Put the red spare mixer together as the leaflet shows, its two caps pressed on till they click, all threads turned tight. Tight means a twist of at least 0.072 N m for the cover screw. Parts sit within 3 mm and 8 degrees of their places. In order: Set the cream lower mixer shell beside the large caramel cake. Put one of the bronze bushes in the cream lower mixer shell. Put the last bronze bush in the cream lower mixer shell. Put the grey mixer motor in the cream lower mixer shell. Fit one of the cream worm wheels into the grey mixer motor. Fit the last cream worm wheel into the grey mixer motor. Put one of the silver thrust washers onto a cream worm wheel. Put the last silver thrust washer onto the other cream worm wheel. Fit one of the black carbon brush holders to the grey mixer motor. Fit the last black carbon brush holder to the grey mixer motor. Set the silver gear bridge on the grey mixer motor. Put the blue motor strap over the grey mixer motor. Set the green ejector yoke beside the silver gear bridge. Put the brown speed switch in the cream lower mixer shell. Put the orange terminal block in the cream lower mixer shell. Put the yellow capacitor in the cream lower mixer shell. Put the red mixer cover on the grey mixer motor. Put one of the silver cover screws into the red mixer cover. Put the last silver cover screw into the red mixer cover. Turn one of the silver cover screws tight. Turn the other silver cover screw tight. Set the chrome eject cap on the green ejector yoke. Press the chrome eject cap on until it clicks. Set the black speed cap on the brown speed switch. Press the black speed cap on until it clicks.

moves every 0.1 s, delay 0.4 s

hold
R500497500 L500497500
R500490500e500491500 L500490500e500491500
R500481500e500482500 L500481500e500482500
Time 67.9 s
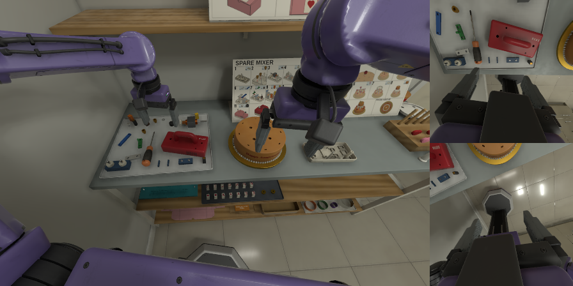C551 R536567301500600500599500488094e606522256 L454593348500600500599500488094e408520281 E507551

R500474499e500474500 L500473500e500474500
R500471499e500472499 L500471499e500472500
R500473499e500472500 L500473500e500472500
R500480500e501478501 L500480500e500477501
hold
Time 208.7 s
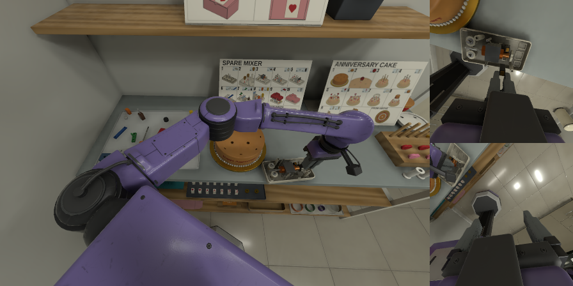C555 R606566254500600500586500449094e619549181 L584629315499600499599501510011e502573319 E531555

hold
L501510500
L500520500499500500500
L500529500e501517498
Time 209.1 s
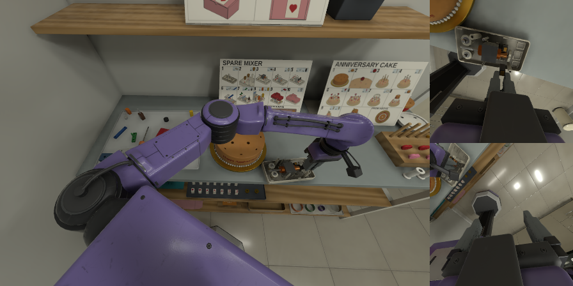C555 R606566254500600500586500449094e619549181 L586632315500600500599500511011e503574318 E531555

L500531500e500519498
L500528500
L500522500
L500515500
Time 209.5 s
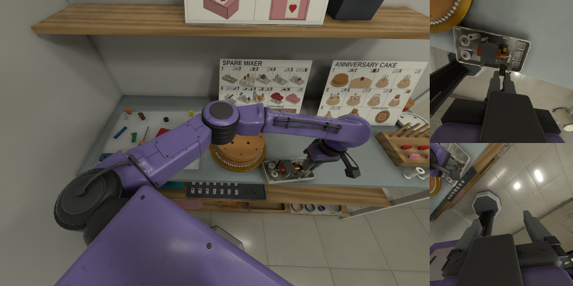C555 R606566254500600500586500448094e619549181 L586633315499600500599501511011e503575318 E531555

L500509500
L500506501
L499505501
L499504501
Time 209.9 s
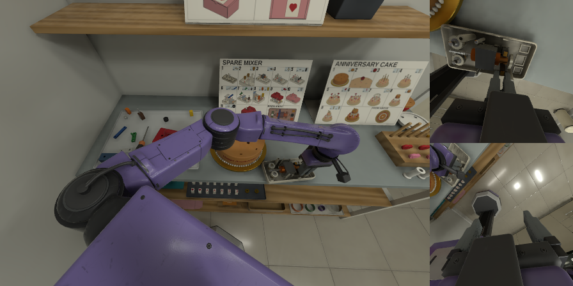C555 R606566254500600500586500448094e619549181 L586643315499600499599501511011e503580317 E531555

L499503501
hold
hold
hold
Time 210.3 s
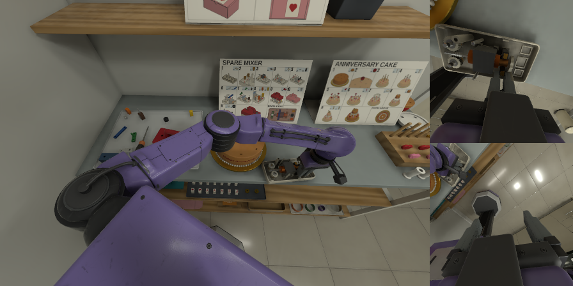C555 R606566254500600500586500449094e619549181 L587646315499600499599501510011e503581317 E531555

L500502500
L500501500
hold
L499501501
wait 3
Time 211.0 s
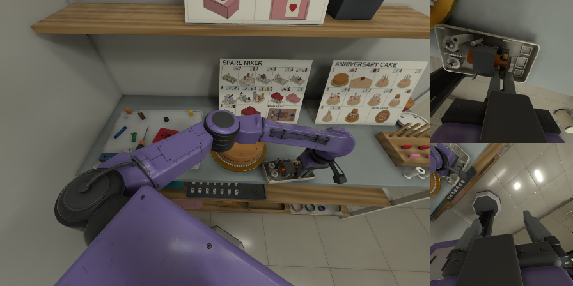C555 R606566254500600500586500448094e619549181 L587646315500600499599501511011e504581317 E531555

hold
hold
L501500500
L501501500
L500502500
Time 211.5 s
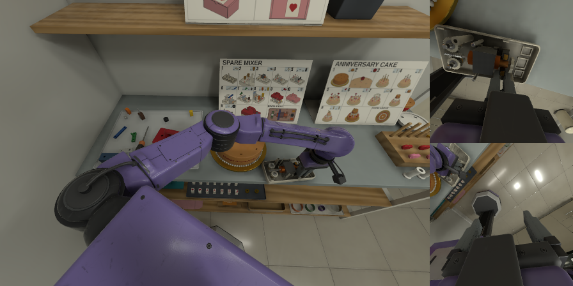C555 R606566254500600500586500448094e619549181 L586647315500600499599501511011e503581317 E531555

hold
hold
hold
hold
hold
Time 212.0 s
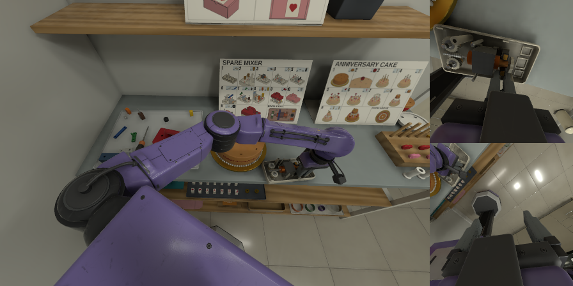C555 R606566254500600500586500448094e619549181 L587647316499600499599501511011e504581317 E531555

L499501500
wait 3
L500500500500500500510
L500500500500500500503
hold
L500497500
L500494500
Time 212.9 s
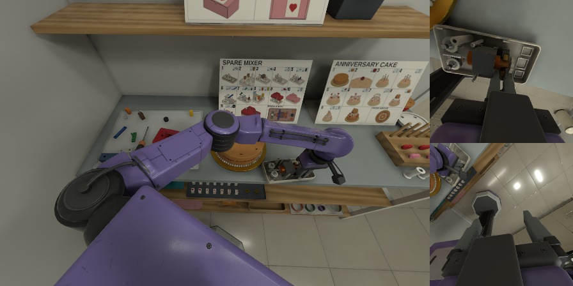C555 R606566254500600500586500448094e619549181 L586647315500600499599501510011e503581317 E531555

L500489500
L500486500
L500481500e499494502
L499477500
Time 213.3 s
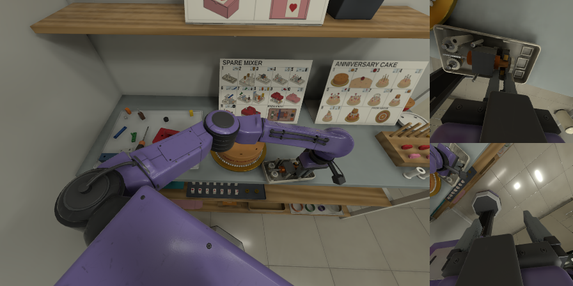C555 R606566254500600500586500448094e619549181 L586647315500600499599501510014e503581317 E531555

L493468501500502500500
L484462503500505500500
L465465507500510500500e469483529
L448474509500513500532e453489538
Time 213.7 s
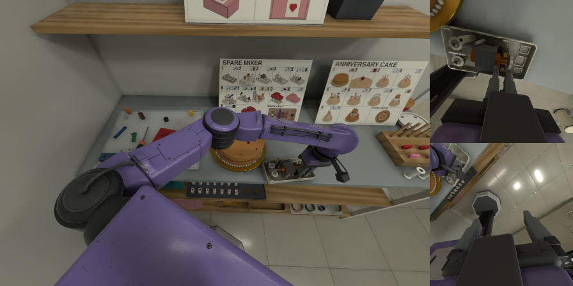C555 R606566254500600500586500449094e619549181 L586643316500600499599500511014e503579318 E531555

L435486511500515501500e441496541
L429494513500516501500e435499537
L427499513500516501500e433501532
L427500512500516501500e430502526
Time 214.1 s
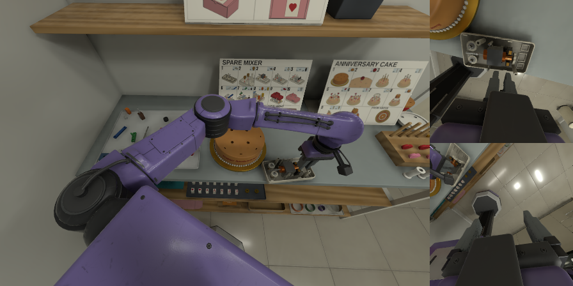C555 R606565254500600500586500448094e619549181 L580631317500600499600500504014e498573323 E531555

L427501512500516501500e431504519
L426501512499516501500e430505513
L426501512499517501500e428506507
L426501512499517501500e426506501
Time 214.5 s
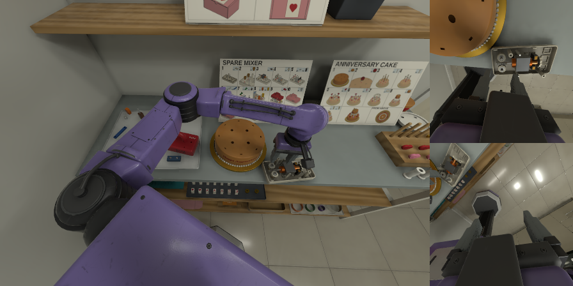C555 R606566254500600500586500449094e619549181 L557628321500600500599500486046e478573336 E531555

L427501512500516501500e425504495
L427501512500516501500e426504487
L427500512500516501500e427502481
L427500512500516501500e425501473
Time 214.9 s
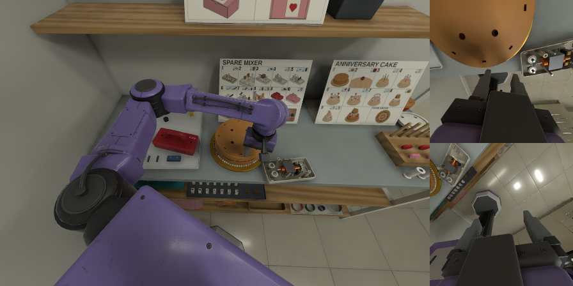C555 R606566254500600500586500448094e619549181 L533628325500600500595499467046e454574342 E531555

L426501512500516501500e428500466
L426501512500516501500e429497458
L427501512500517501500
L427501512500517501500
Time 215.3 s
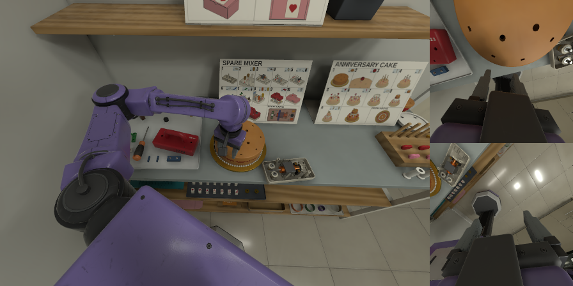C555 R606566254500600500586500449094e619549181 L509628329500600500587500451046e428576338 E531555

L427500512500516501500
L427500512500516501500
L427500512500516501500
L427501512500516501500
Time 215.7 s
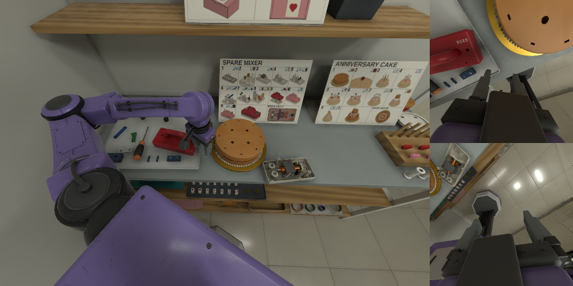C555 R606565254500600500586500448094e619549181 L485628333501600500576500435046e404575325 E531555

L427501512500516501500e473493435
L426501512500516501500e481495439
L426500513500517501500e486497444
L426501513500516501500
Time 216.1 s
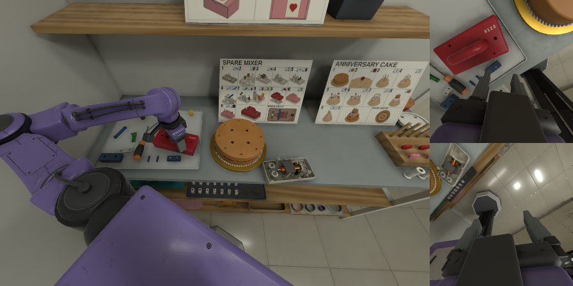C555 R606565254500600500586500448094e619549181 L461628337500600500563500422046e386572305 E531555

L427502512500516501500
L428506512500516501500
L430514512500516500500
L435525511500516500500
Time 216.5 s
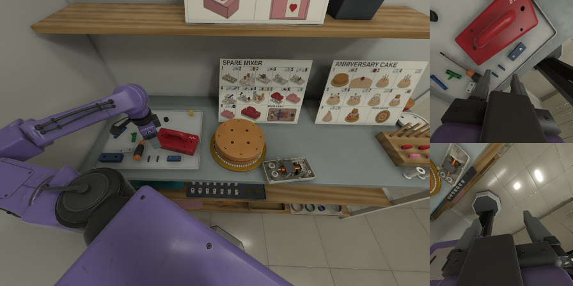C555 R606565254500600500586500448094e619549181 L437628342500600500547500412046e378570284 E531555

L447538508500515500500
L460547506500513501500
L476546504500509501500
L487539502
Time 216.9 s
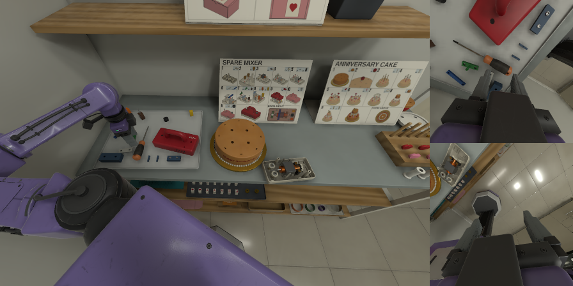C555 R606565254500600500586500448094e619549181 L413631346500600500530500405046e377572271 E531555

L495524501
L498512500
hold
hold
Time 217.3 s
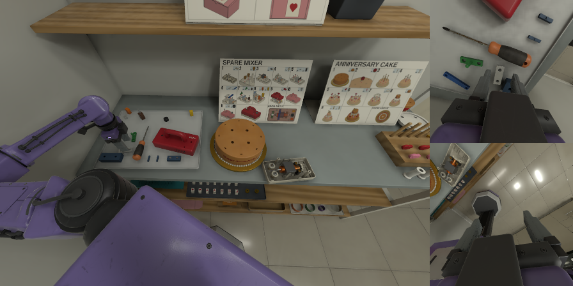C555 R606565254500600500586500448094e620549181 L401643347501600500517500402046e377577268 E531555

hold
L500505500500500500488
L500510501e501506503
L501515501
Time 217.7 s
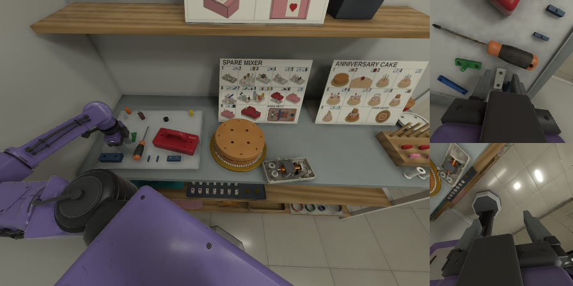C555 R606565254500600500586500448094e619549181 L400649348500600500516500401046e377578269 E531555

L501515501
L501511500
hold
L500502500
L500500500500500500466
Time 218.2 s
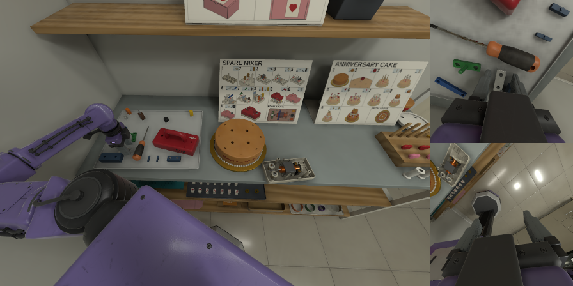C555 R606566254500600500586500449094e619549181 L400652348500600500516500401046e377579269 E531555

hold
hold
hold
hold
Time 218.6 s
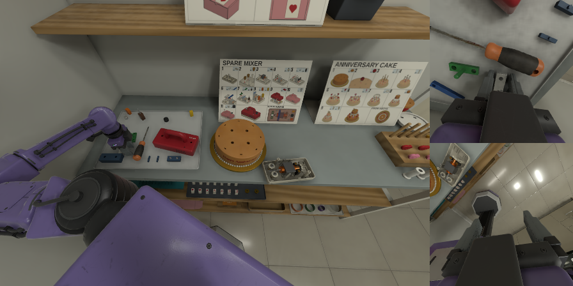C555 R606566254500600500586500449094e619549181 L400656348500600500516500401034e377580270 E531555

hold
L500500500
L500499500
L500494500
L500486500
L502472499500501500500
L507459498500503500500
L518449496500509500500
L530446494500514501500
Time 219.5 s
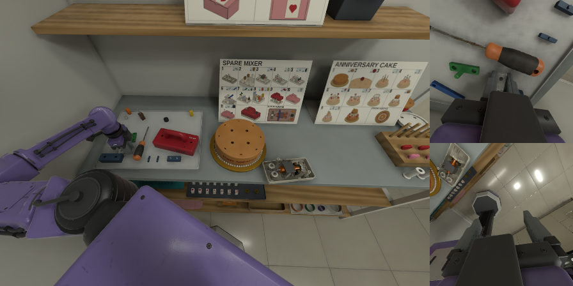C555 R606566254500600500586500448094e619549181 L400655348500600500516500401021e377580270 E531555

L545453491500518501500
L557463488499519500500e500492516
L565477486499520500500e501496523
L569487486499520500500
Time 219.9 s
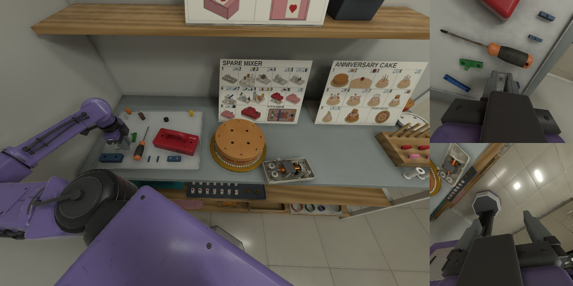C555 R606566254500600500586500448094e620549181 L402643347500600500512500401021e377578268 E531555

L571494485500520500500
L573498485500519499500
L573499485500519499500
L573500485499520499500
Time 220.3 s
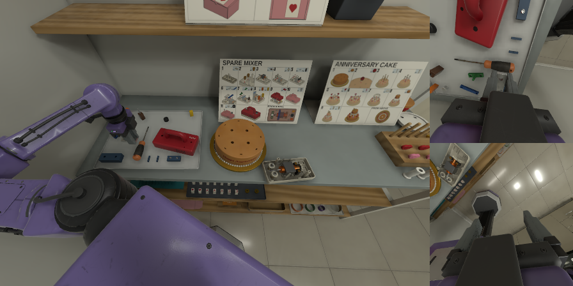C555 R606566254500600500586500449094e619549181 L416630345499600501494501400021e377574272 E531555

L572500485499520499500
L572500484500520499500
L572500484500519499500
L573500484500519499500
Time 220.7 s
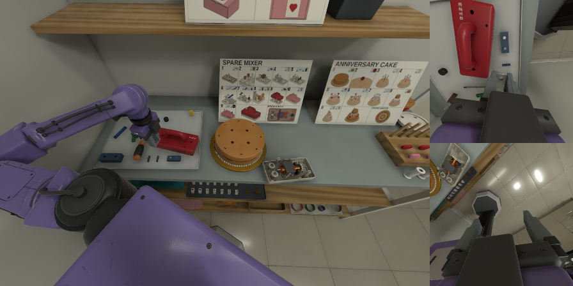C555 R606565254500600500586500448094e619549181 L443628340499600501469500405021e379573286 E531555

L573500485500520499500
L573500486500520499500
L573500485500520499500e567499554
L573500485500519500500e572501548
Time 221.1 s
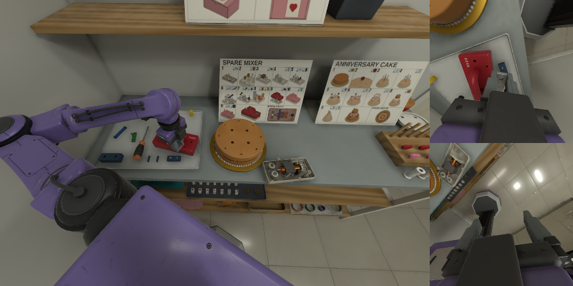C555 R606565254500600500586500448094e619549181 L467628334499600500449500414021e388573307 E531555

L573500485500519499500e575502539
L573500485500519499500e577502531
L573500485500520499500e577502523
L573500485500520499500e577503515
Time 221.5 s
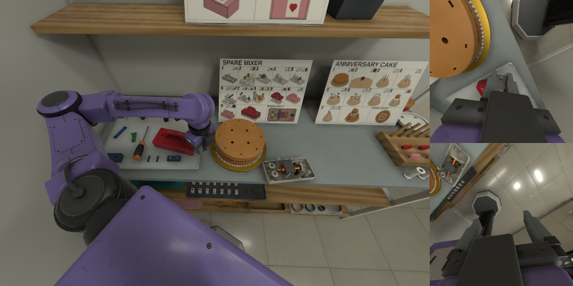C555 R606565254500600500586500448094e619549181 L491628330499600500430499428021e407572328 E531555

L573500485500520499500e576504508
L573500485500519499500e575506501
L573500485500519499500e573505495
L572502485501519499500e570506489
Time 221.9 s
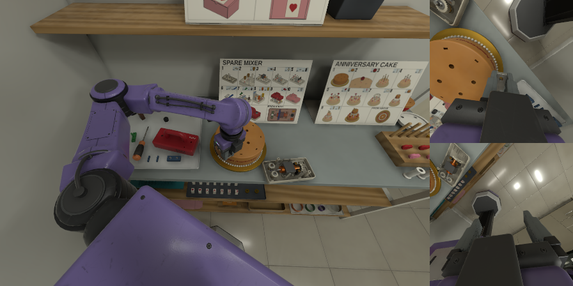C555 R606566254500600500586500449094e619549181 L515628325499600500416499445021e432572340 E531555

L566510487501519499500e565513484
L557520489500517499500
L540528493500513499500
L523529496500508498500
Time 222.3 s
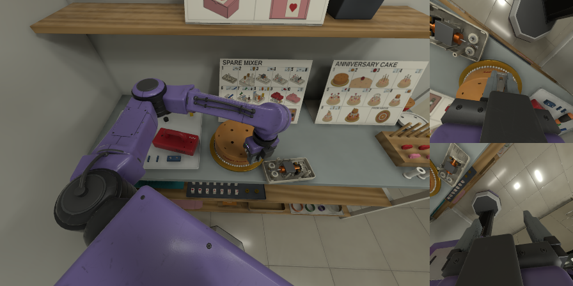C555 R606565254500600500586500448094e619549181 L536628320499600499407499463021e458574341 E531555

L510521499
L503512501501502499500
hold
hold
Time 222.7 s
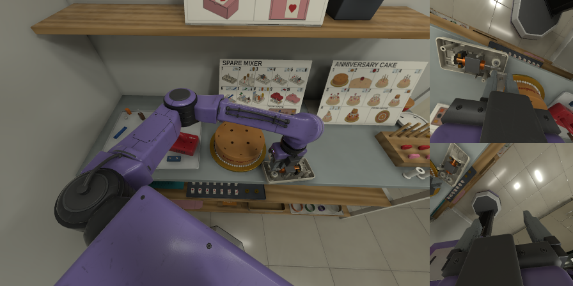C555 R606566254500600500586500449094e619549181 L558633316499600500401498485021e477579336 E531555

hold
hold
L499506501
L499512502e499510499
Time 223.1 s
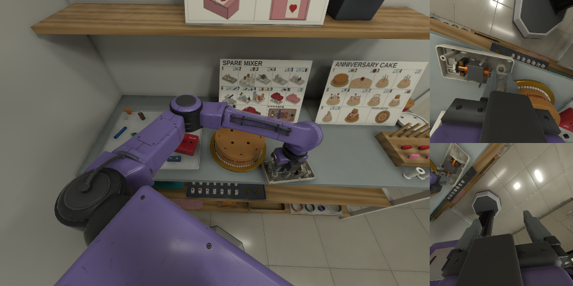C555 R606566254500600500586500449094e620549181 L561639315500600500401500489021e479582335 E531555

L499514501
L500511500
L501507499
L501505498
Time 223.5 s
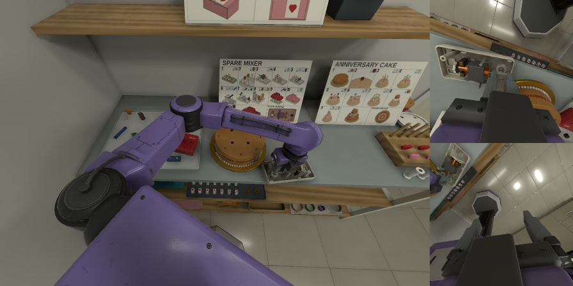C555 R606566254500600500586500448094e619549181 L561639315500600500401500489021e479582335 E531555

L500504498
L500503499
L500502500
hold
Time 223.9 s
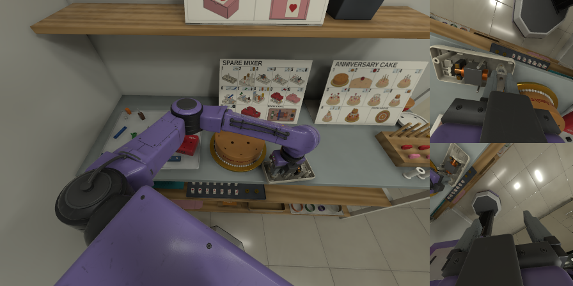C555 R606566254500600500586500448094e619549181 L561643315500600500401500489021e479585334 E531555

hold
hold
L499503500
L499505500
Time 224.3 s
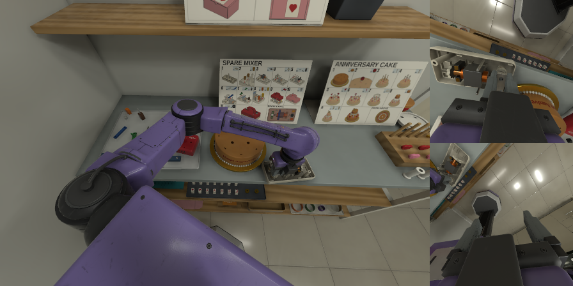C555 R606566254500600500586500448094e619549181 L561644315500600500401500489021e479585334 E531555

L499507500499500500500
L500507500
L500506500
L500503500
hold
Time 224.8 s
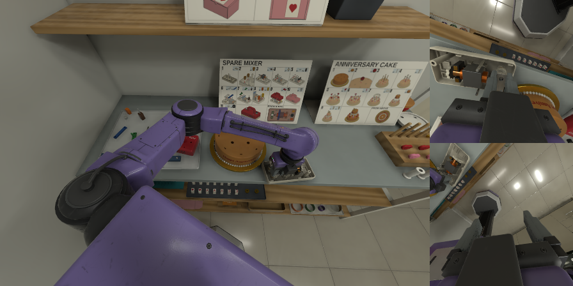C555 R606566254500600500586500448094e619549181 L561645315500600500401500489021e479586334 E531555

hold
hold
L500500500500500500510
L500500500500500500505
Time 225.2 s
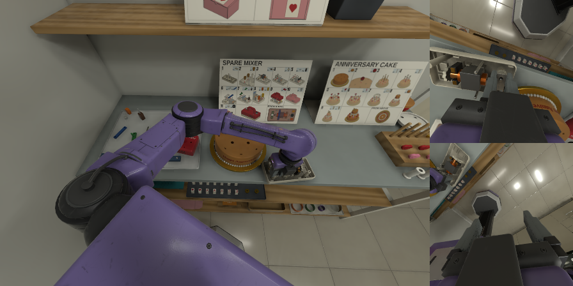C555 R606566254500600500586500448094e619549181 L561647315500600499401500489021e479587334 E531555

hold
hold
L500499500
L500493500
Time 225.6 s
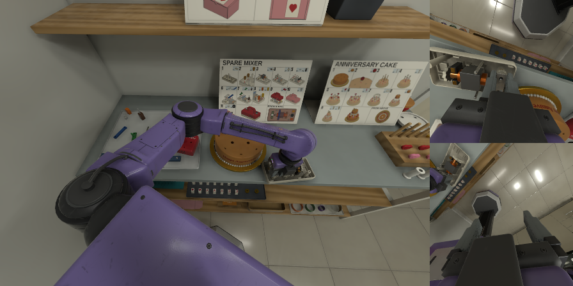C555 R606566254500600500586500448094e619549181 L561647315500600500401500489031e479587334 E531555

L500485500e501495501
L499477500
L498471500500499500500
L494464502500496500500
L486460505500491500500e488475508
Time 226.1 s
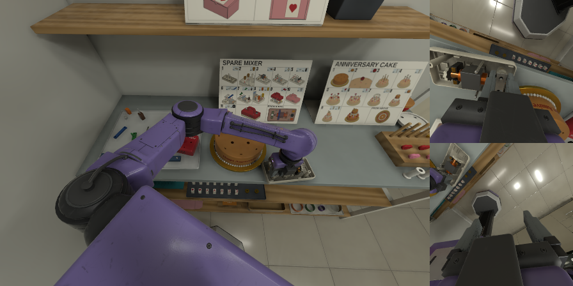C555 R606566254500600500586500448094e619549181 L561647315500600500401500489026e479587334 E531555

L471465510500485500500e471476513
L456475515500480500512e458481515
L444486518500477501500e444485516
L438494520500476501500e439489512
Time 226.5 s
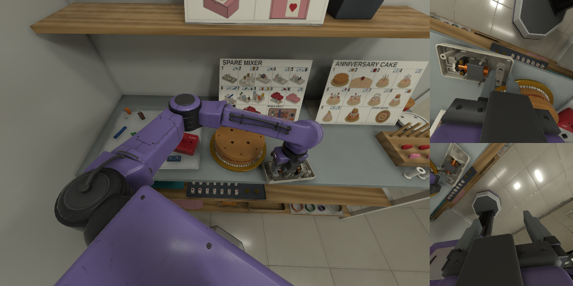C555 R606565254500600500586500448094e619549181 L560637315500600500401500487026e479581335 E531555

L437498520500475501500e436492508
L437500520499475501500e434495504
L437500520499475501500e434495498
L436501521500475501500e433496493
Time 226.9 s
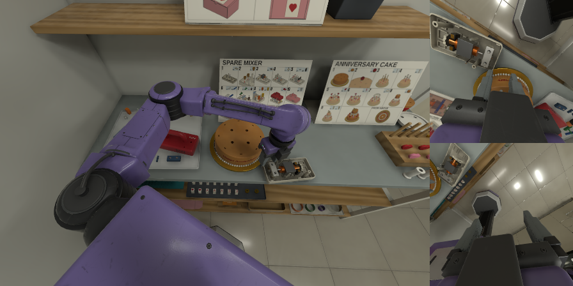C555 R606565254500600500586500449094e619549181 L546627320501600500406501465038e466574340 E531555

L436501521500475501500e433497488
L436501521500475501500e433497482
L437500521500475501500e436499478
L437501520500475501500
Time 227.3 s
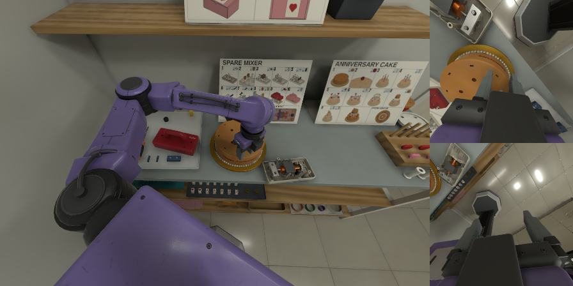C555 R606566254500600500586500449094e619549181 L525627327501600500420500440038e445572342 E531555

L437501520500475501500
L436501520500475501500
L436501521500476501500
L436500521499475500500
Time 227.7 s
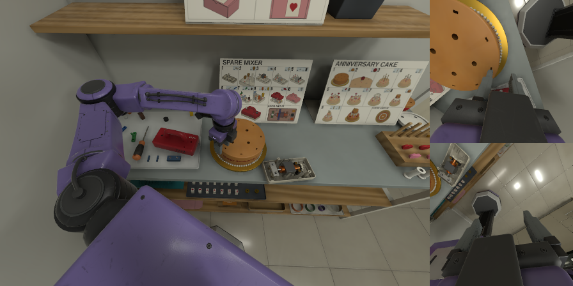C555 R606565254500600500586500448094e619549181 L504627334501600500440500420038e423571336 E531555

L437501521499475500500
L436501521500475501500
L436501521500475501500
L436500521500475501500
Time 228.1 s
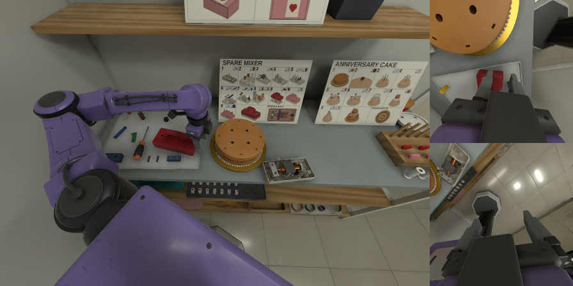C555 R606566254500600500586500449094e619549181 L483627341500600500465500406038e403572325 E531555

L437500520500475501500
L437500520500476501500
L437501520500476501500e484501466
L437500520500476501500e488498471
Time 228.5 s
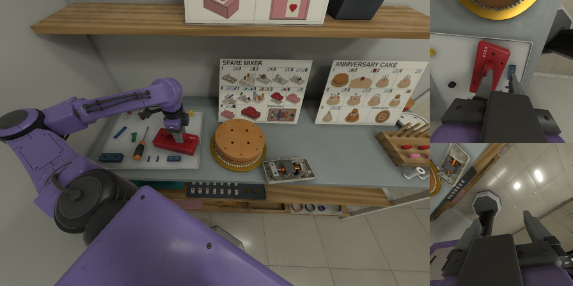C555 R606566254500600500586500448094e619549181 L462627348501600500493500400038e389573310 E531555

L437500520500475501500
L437500521500475501500
L437500521500475500500
L437500520500476500500
